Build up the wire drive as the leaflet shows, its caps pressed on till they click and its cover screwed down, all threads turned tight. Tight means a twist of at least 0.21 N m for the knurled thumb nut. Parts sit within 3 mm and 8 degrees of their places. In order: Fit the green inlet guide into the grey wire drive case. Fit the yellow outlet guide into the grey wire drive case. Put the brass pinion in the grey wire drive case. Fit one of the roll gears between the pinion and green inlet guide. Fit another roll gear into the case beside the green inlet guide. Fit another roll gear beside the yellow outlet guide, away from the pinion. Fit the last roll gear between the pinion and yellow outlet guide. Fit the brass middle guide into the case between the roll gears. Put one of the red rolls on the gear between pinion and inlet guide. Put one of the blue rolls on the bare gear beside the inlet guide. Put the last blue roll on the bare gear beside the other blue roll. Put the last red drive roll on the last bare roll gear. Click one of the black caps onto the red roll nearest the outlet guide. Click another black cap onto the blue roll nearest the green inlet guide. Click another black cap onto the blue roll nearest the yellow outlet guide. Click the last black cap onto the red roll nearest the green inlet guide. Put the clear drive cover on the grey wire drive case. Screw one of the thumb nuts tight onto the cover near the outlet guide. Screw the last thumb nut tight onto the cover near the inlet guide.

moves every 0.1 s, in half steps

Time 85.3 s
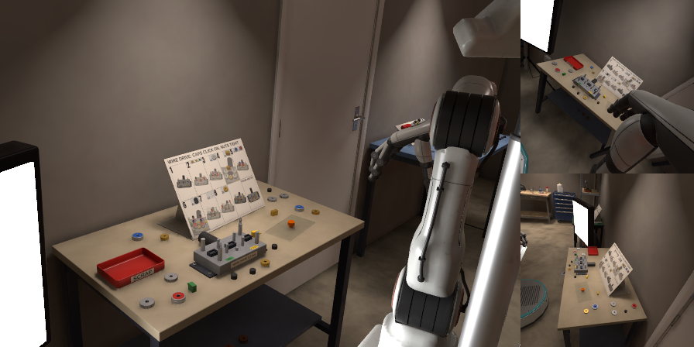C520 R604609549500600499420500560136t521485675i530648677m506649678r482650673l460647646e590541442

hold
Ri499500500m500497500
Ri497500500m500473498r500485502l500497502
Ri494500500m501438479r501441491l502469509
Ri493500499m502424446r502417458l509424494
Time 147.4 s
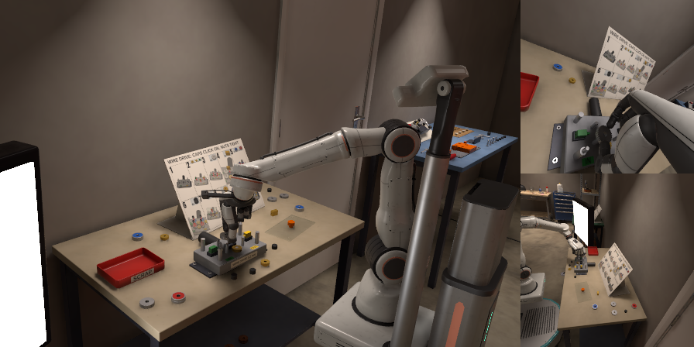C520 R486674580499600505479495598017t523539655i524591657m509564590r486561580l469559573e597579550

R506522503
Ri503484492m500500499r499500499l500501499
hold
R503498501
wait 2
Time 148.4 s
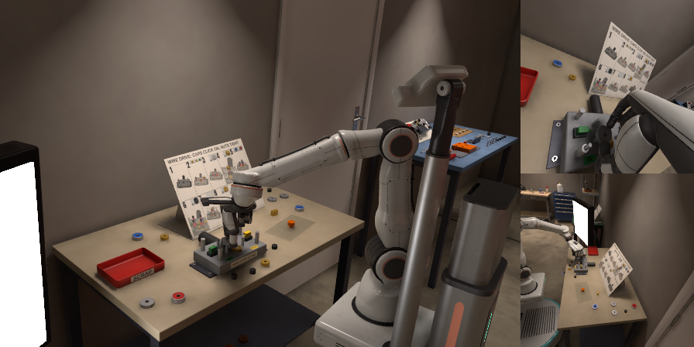C520 R487677580500600507479494598017t523539655i524591657m509564589r485561580l468560572e596579550

R503508501
R500508500
R500512500501500502500
R503516501499500503500
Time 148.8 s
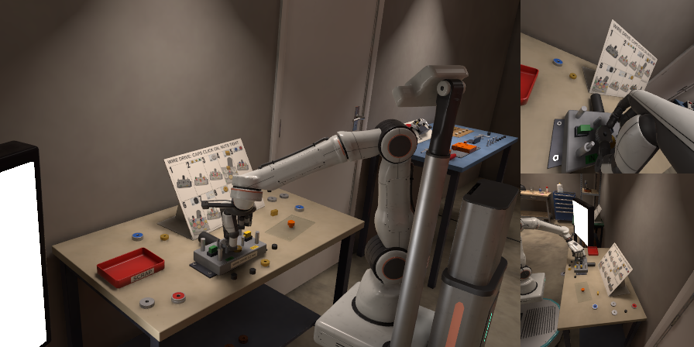C520 R487680580499600507479493598017t523539655i524591657m509564589r485561580l468560572e595579550

R503516501
R503518501
R503518501
R503516501
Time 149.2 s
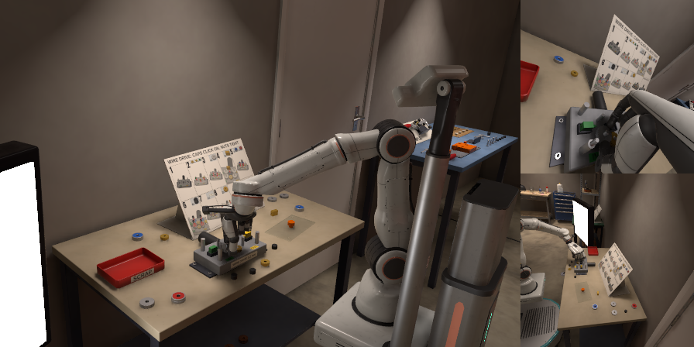C520 R487684580499600506479494598017t523539655i524591657m509564589r485561580l468560572e594580550

R503508501
hold
hold
Rt502513495i502488494
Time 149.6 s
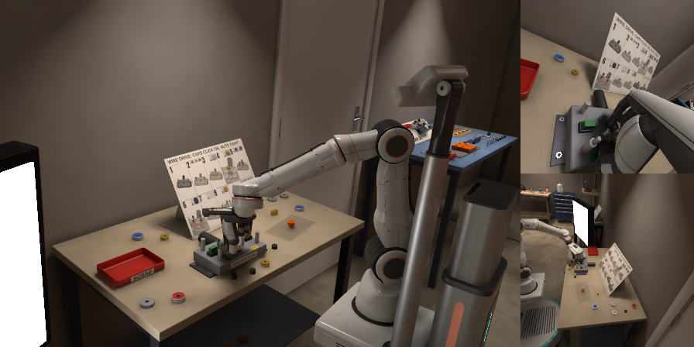C520 R487685580499600506479494598017t523539655i524591657m509564589r485561580l468560572e593580550

Rt501504498i501496498
Rt500499500i500501500
R500500500t500498500
R500500500t499497500i499502500
